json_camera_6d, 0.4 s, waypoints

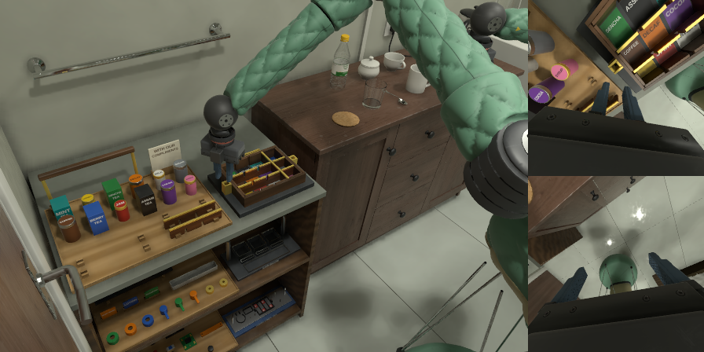R 609 -273 1263, -3 76 65, 96 -15 22, 110. L -114 -1 1172, -3 76 64, 92 26 -27, 24. Base. Camera 1609, 3 -76 -65
{"right": {"position": [0.609, -0.273, 1.263], "rotation": [-0.262, -0.629, 0.732, 0.965, -0.147, 0.219], "gripper": 0.110}, "left": {"position": [-0.114, -0.001, 1.172], "rotation": [0.380, -0.588, 0.714, 0.925, 0.264, -0.274], "gripper": 0.024}, "base": [0.000, 0.000, 0.000]}

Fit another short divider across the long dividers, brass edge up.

{"right": {"position": [0.609, -0.273, 1.263], "rotation": [-0.262, -0.629, 0.732, 0.965, -0.147, 0.219], "gripper": 0.110}, "left": {"position": [-0.184, 0.037, 1.127], "rotation": [0.745, -0.413, 0.524, 0.667, 0.495, -0.557], "gripper": 0.024}, "base": [0.000, 0.000, 0.000]}
